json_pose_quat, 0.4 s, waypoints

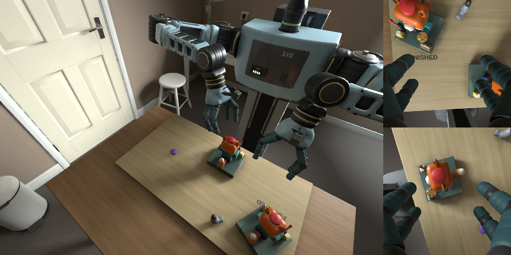R 390 -47 228, 10 37 -92, 96 -27 0, 74, tips 19 -46 131, 19 45 131, -19 45 131, -19 -45 131. L 448 148 231, 36 -8 -93, -3 -100 7, 80, tips 19 48 131, 19 -48 131, -19 -48 131, -19 48 131. Base. Camera 814 119 650, -58 -41 -71, -58 81 1
{"right": {"position": [0.390, -0.047, 0.228], "rotation": [0.119, -0.780, -0.594, -0.155], "gripper": 0.074, "thumb": [0.019, -0.046, 0.131], "index": [0.019, 0.045, 0.131], "middle": [-0.019, 0.045, 0.131], "ring": [-0.019, -0.045, 0.131]}, "left": {"position": [0.448, 0.148, 0.231], "rotation": [0.040, 0.982, -0.009, 0.185], "gripper": 0.080, "thumb": [0.019, 0.048, 0.131], "index": [0.019, -0.048, 0.131], "middle": [-0.019, -0.048, 0.131], "ring": [-0.019, 0.048, 0.131]}, "base": [0.000, 0.000, 0.000]}

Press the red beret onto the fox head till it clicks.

{"right": {"position": [0.389, -0.109, 0.232], "rotation": [0.118, -0.781, -0.594, -0.151], "gripper": 0.075, "index": [0.019, 0.046, 0.131]}, "left": {"position": [0.448, 0.147, 0.231], "thumb": [0.019, 0.049, 0.131], "index": [0.019, -0.047, 0.131], "middle": [-0.019, -0.049, 0.131]}}
